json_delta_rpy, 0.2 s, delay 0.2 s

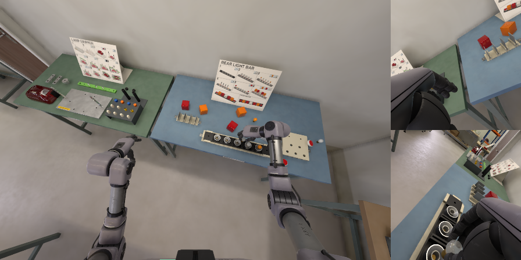R 502 -305 120, 0 0 -100, 33 94 0, 16, tips 15 31 124, 22 62 125, 5 62 125, -12 42 56, -28 39 52. L 400 310 232, 0 0 -100, -100 0 0, 96, tips 15 12 123, 26 -105 124, 5 -106 125, -16 -106 122, -40 -102 103. Base. Head 0 66. Camera 220 0 892, 41 0 -91, 0 -100 0

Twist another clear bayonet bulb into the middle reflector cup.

{"right": {"position": {"x": 0.3, "y": 1.3, "z": -18.3}, "grip": 0.01}}
